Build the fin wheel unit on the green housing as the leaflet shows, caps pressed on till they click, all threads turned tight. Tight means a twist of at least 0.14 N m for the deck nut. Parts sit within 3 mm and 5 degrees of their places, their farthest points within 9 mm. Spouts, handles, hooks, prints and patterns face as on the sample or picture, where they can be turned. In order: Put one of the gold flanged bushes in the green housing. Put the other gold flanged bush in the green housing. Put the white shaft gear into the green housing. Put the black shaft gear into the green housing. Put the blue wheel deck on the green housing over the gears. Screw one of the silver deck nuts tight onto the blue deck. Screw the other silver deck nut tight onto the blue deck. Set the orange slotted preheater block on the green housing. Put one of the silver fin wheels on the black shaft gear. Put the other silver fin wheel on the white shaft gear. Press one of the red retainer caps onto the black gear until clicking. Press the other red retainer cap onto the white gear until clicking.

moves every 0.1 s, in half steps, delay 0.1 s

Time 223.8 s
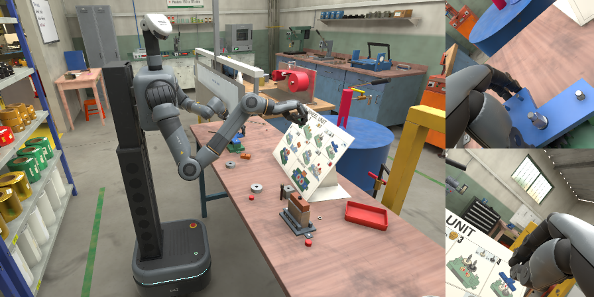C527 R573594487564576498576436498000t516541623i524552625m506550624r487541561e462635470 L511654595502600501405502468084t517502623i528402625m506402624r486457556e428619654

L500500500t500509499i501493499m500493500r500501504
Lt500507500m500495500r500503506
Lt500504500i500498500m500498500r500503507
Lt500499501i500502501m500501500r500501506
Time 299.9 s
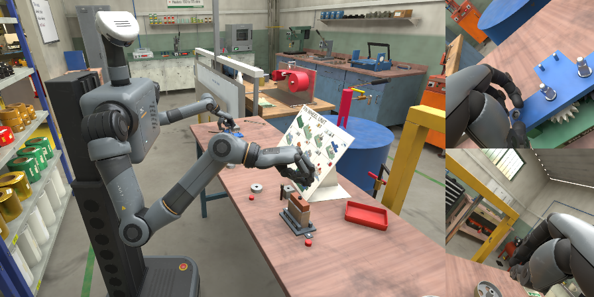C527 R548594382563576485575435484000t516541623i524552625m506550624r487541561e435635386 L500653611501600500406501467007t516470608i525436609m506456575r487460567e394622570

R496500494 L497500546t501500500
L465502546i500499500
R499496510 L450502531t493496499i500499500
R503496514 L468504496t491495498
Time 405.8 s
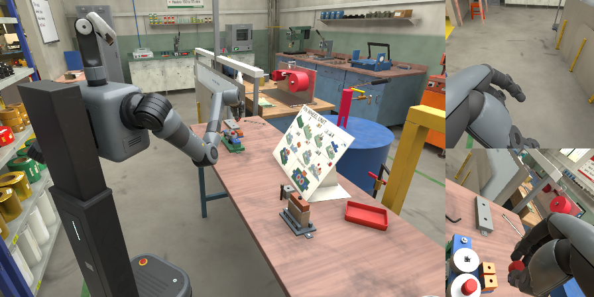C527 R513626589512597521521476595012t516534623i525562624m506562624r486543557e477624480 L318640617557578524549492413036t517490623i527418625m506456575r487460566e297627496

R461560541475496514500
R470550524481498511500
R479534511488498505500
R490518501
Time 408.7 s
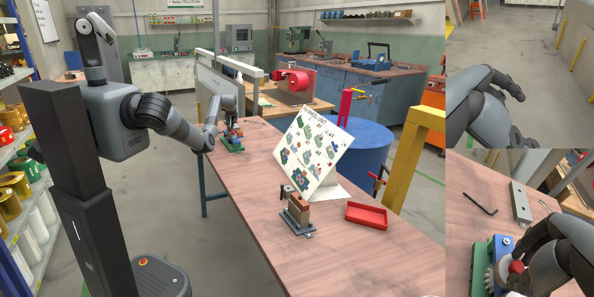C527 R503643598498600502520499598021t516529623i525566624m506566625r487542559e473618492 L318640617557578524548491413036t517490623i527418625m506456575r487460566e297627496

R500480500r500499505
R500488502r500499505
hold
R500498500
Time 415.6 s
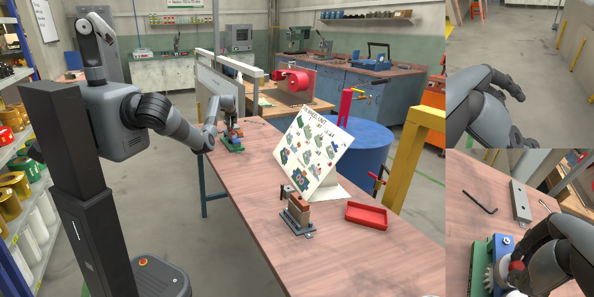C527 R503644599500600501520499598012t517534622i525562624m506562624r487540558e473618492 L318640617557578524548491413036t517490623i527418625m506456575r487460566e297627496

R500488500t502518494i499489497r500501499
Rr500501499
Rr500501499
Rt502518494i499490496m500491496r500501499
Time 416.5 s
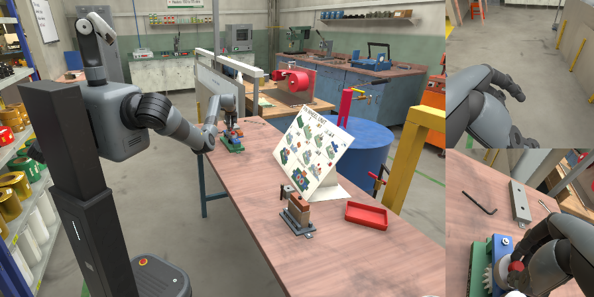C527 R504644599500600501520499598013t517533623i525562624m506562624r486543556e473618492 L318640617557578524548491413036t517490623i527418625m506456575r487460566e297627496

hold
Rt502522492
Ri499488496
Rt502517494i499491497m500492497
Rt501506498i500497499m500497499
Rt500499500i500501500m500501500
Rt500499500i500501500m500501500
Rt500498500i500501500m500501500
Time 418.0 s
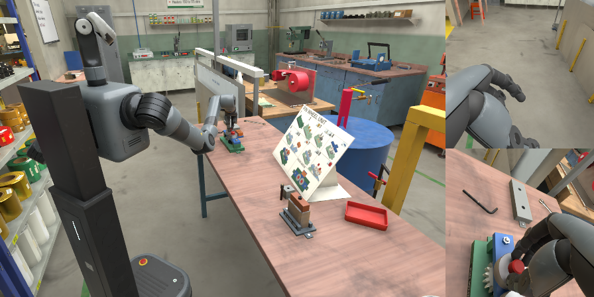C527 R503644598500600501520499598020t517529623i525565625m506566624r486543556e473618492 L318640617557578524548491413036t517490623i527418625m506456575r487460566e297627496

R498456500t500499500r500499504
R498460500i500501500r500499505
R500472500t500498500m500501500r500500506
R502486500r500499506
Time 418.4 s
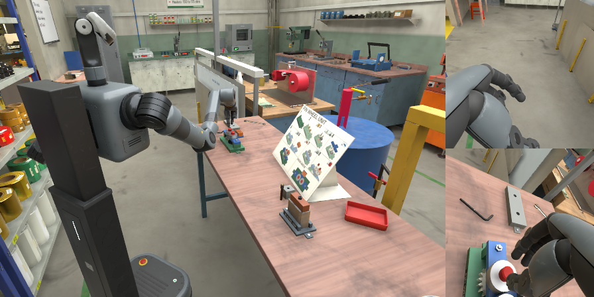C527 R503636598501600501520499598020t517529623i525565625m506566624r487542559e474616493 L318640617558578524548491413036t517490623i527418625m506456575r487460566e297627496

Rt500499501
Rr500499503
hold
R500496500t500497500i500503500m500503500r500500501
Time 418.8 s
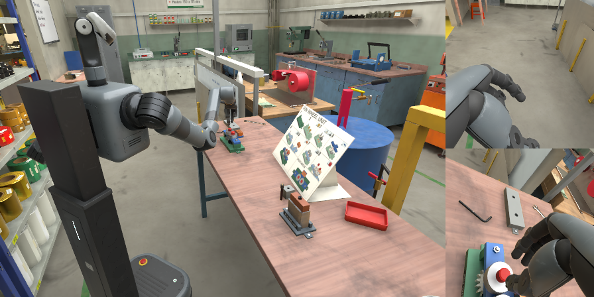C527 R503634598500600501520499598023t516527624i525566625m506566624r487541566e475615494 L318640617557578524548491413036t517490623i527418625m506456575r487460566e297627496

R500482498t500491500i501509500m500508500
R502464494504500498500t500486500i501514500m500513500
R509444479513500493500t500484500i501515500m500515500
R517436463521498489500m500511500
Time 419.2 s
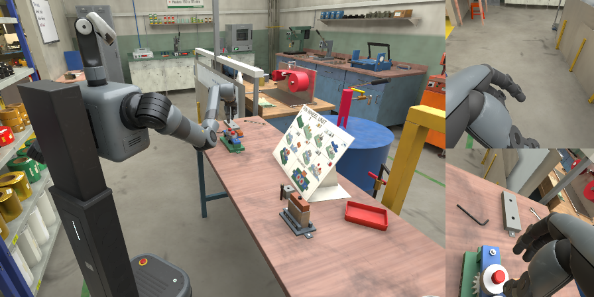C527 R504628598502600503520496598044t516517624i526577625m506577625r487541566e475615494 L318640617557578524548491413036t517490623i527418625m506456575r487460566e297627496

R523442451529498488500
R528456444533498488500i500502500
R530472438533500486500
R530484438533500486500
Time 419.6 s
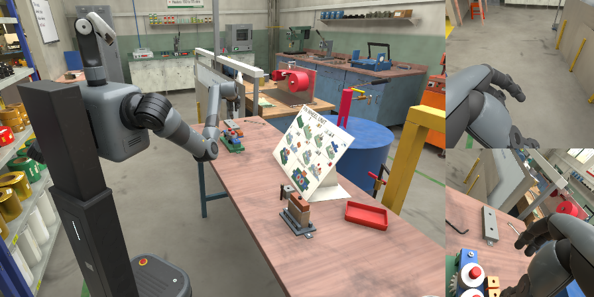C527 R509617587511596525518473595060t516508624i527585625m506585624r487541566e477622482 L318640617558578524548491413036t517490623i527418625m506456575r487460566e297627496

R530494440533500486500
R526502444533500488500
R521508455527502490500
R514512471521502491500
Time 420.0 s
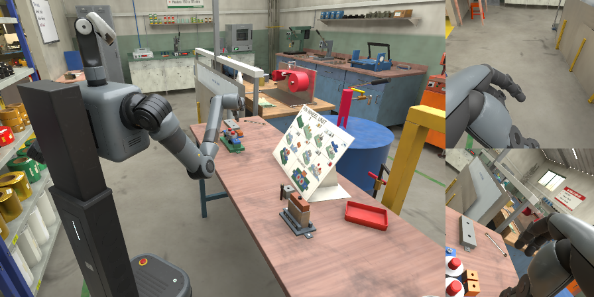C527 R516615575521586548514449585060t516508624i527585625m506585624r487541566e473632465 L318640617558578524548491413036t517490623i527418625m506456575r487460566e297627496

R507510488
R502504498504500500500
hold
R498502500500500500500
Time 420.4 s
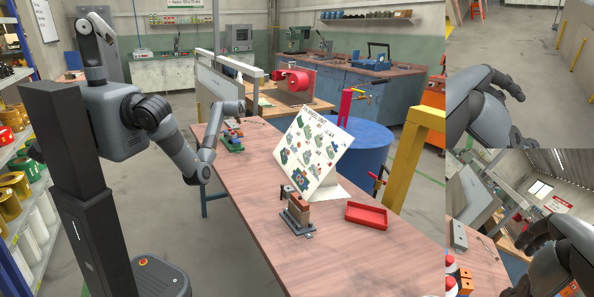C527 R517616573523581554513443581060t516508624i527585625m506585624r487541566e470635458 L318640617557578524548491413036t517490623i527418625m506456575r487460566e297627496

hold
R500500500
hold
hold
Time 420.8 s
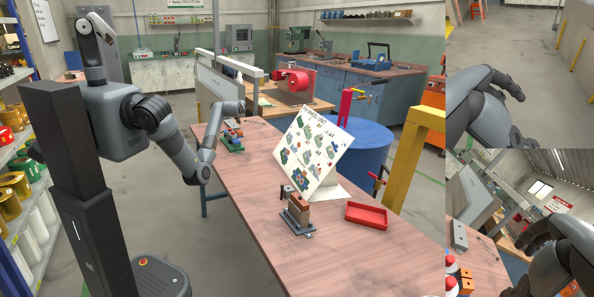C527 R517617573523581554513443581060t516508624i527585625m506585624r487541566e470635458 L318640617557578524548492413036t517490623i527418625m506456575r487460566e297627496

hold
hold
hold
hold
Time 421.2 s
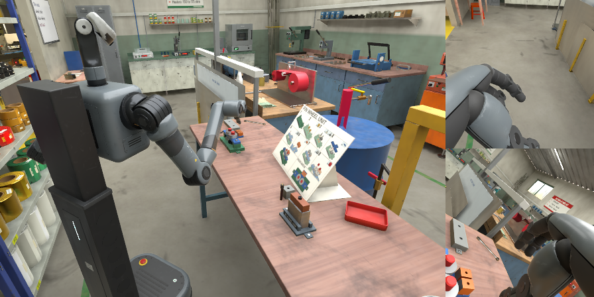C527 R517617573523581554513443581060t516508624i527585625m506585624r487541566e470635458 L318640617557578524548491413036t517490623i527418625m506456575r487460566e297627496

hold
hold
hold
hold
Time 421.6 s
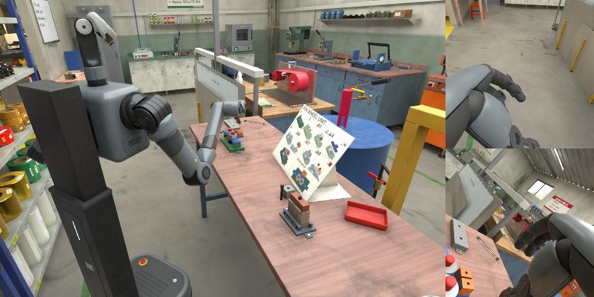C527 R517617573523581554513443581060t516508624i527585625m506585624r487541566e470635458 L318640617557578524548491413036t517490623i527418625m506456575r487460566e297627496

done
